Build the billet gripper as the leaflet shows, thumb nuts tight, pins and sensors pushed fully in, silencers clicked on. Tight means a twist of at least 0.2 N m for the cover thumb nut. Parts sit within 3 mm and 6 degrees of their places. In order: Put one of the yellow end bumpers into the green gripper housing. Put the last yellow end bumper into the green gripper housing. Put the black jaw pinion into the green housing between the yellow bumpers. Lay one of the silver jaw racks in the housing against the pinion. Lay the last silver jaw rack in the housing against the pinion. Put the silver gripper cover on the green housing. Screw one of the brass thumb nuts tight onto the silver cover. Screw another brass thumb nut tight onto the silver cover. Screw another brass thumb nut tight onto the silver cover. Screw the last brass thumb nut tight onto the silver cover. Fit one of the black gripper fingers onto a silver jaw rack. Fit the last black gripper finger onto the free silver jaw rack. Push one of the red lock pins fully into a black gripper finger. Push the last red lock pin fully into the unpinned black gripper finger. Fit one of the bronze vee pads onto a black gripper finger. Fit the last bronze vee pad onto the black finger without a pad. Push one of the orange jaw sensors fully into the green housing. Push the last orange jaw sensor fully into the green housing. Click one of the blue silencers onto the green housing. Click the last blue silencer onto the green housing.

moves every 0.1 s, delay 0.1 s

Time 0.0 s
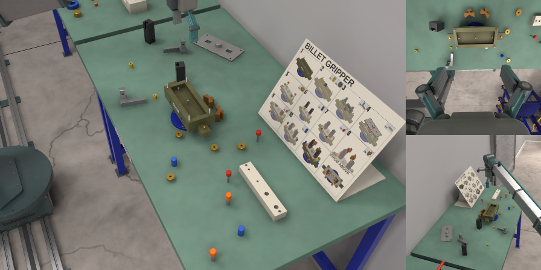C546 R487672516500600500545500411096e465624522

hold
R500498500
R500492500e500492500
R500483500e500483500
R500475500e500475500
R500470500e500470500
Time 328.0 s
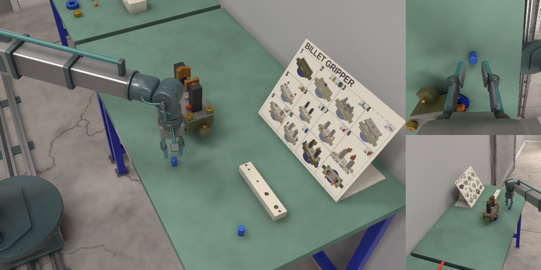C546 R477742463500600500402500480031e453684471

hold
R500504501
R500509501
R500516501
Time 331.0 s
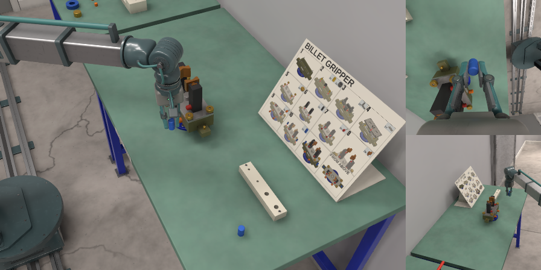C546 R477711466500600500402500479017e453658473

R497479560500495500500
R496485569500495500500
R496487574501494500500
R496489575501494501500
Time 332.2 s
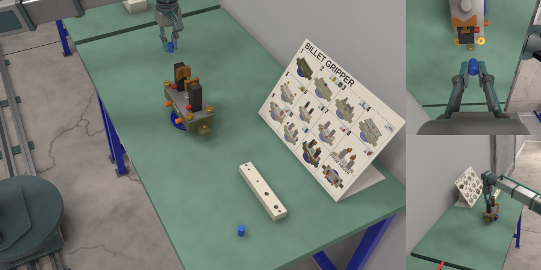C546 R474698539500600499409500458017e450645535

R499540511
R500545504
R500548501
R500548500500500500500
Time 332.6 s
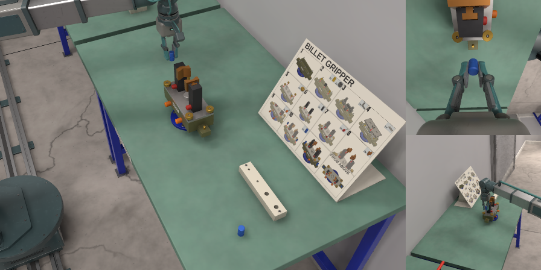C546 R474710543500600500410500457017e449656540

R500544500
R500539500
R500530500
R500520500
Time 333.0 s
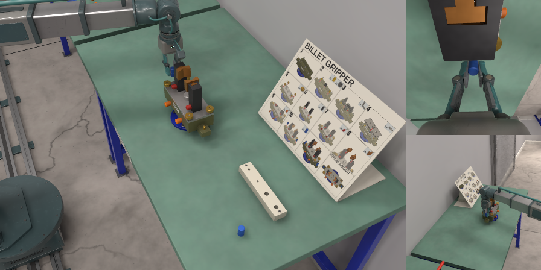C546 R474726543500600500410500457017e449670540

R499510500
hold
hold
hold
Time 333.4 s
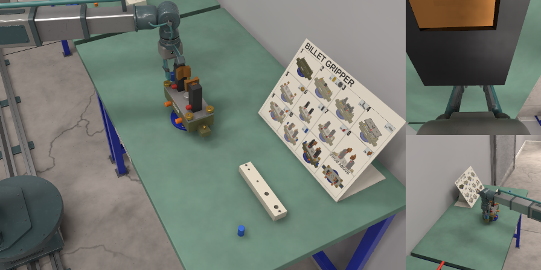C546 R474732543500600500410500457017e449675540

hold
R500502500
R500504500
R500506500
R500506500
R500506500
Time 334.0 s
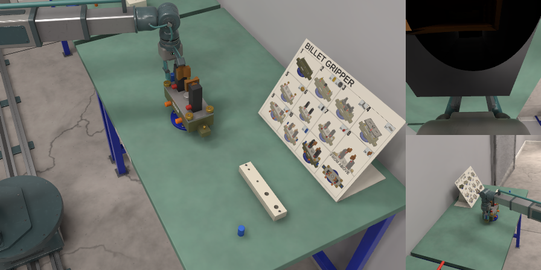C546 R474733543500600500410500457017e449676540

R500506500
R500507500
R500509500501500501500
R500511500
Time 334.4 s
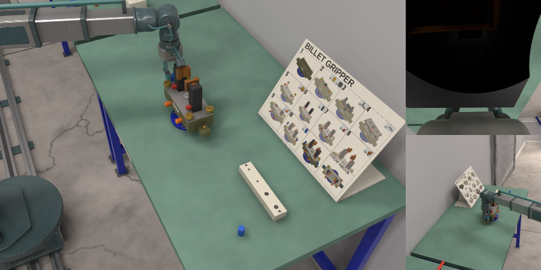C546 R474735543501600499410500457017e449677540

R500508500
R500507500
R500509500
hold
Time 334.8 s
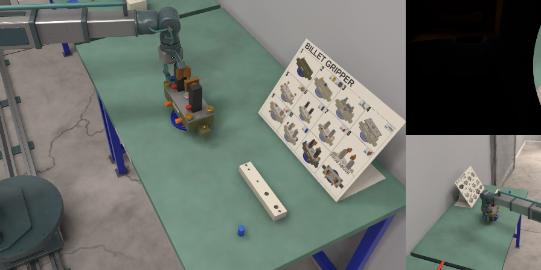C546 R474736543500600500410500457017e450679540

hold
hold
hold
R499502500
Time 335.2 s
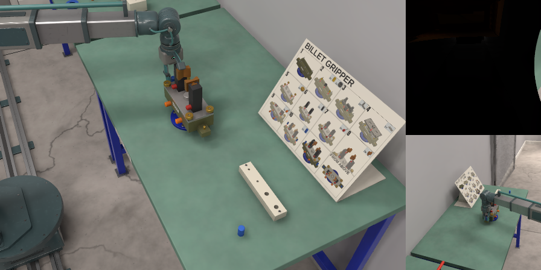C546 R474737543500600500410500457017e449679540

R499498500
R499497500
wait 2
R499498500500500500510
R499499500500500500508
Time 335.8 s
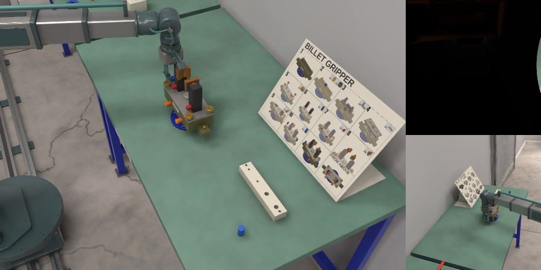C546 R474737543500600500410500457017e449679540

R499500500
hold
hold
hold
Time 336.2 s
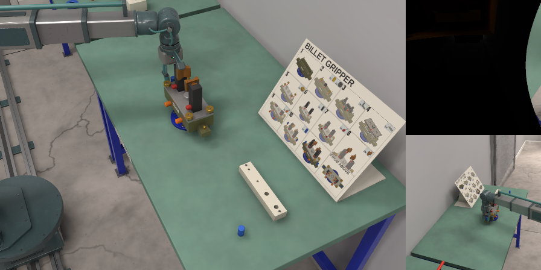C546 R474737543500600500410500457025e449679540

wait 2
R500495500
R500487500
R500475500
R500464500
